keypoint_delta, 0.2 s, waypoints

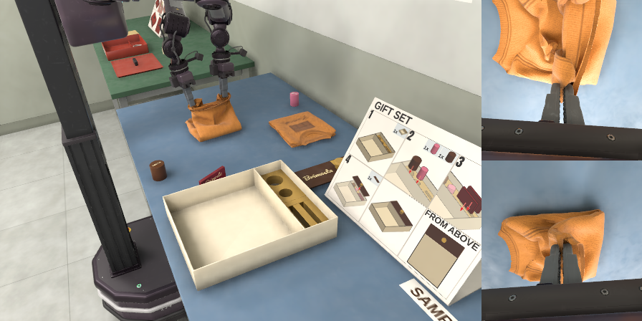R -118 582 1392, -4 99 -14, 48 -10 -87, 3. L -238 581 1333, 16 99 -5, 47 -12 -87, 4. Base. Camera 706, -5 54 84, 100 9 0

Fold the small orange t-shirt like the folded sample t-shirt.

R503501493502499498498500506 L504500493496502506500500498 B500498500
